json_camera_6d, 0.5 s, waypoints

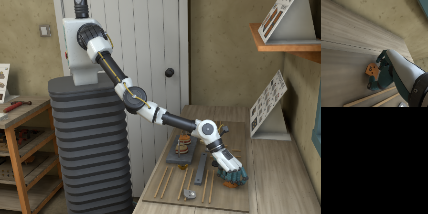R 267 287 1198, 4 95 32, 72 20 -66, 30, tips 16 16 107, 16 78 108, 6 43 74, -10 40 66, -21 39 59. Base. Camera 1486, -4 -95 -32
{"arm": {"position": [0.267, 0.287, 1.198], "rotation": [0.692, -0.258, 0.674, 0.720, 0.199, -0.664], "gripper": 0.030, "thumb": [0.016, 0.016, 0.107], "index": [0.016, 0.078, 0.108], "middle": [0.006, 0.043, 0.074], "ring": [-0.010, 0.040, 0.066], "little": [-0.021, 0.039, 0.059]}, "base": [0.000, 0.000, 0.000]}

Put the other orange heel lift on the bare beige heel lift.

{"arm": {"position": [0.267, 0.295, 1.201], "rotation": [0.693, -0.258, 0.673, 0.720, 0.198, -0.665], "gripper": 0.030, "thumb": [0.016, 0.016, 0.107], "index": [0.016, 0.079, 0.108], "middle": [0.006, 0.043, 0.073], "ring": [-0.010, 0.040, 0.066], "little": [-0.021, 0.039, 0.060]}, "base": [0.000, 0.000, 0.000]}
